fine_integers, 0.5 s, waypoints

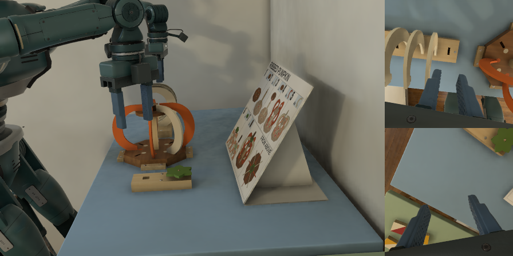R 440 -377 229, 0 1 -100, 70 71 1, 58. L 455 216 203, -3 -1 -100, -9 -100 1, 24. Base. Camera 558 -1210 455, 0 96 -29, 100 -1 -6
44002,-37679,22872,11922,29063,91,5784,45478,21577,20344,31305,-1414,-410,2444,0,0,0

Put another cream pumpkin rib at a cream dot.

44011,-37683,22861,11921,29062,78,5784,45022,25210,14755,31391,95,-543,2444,-7,13,1
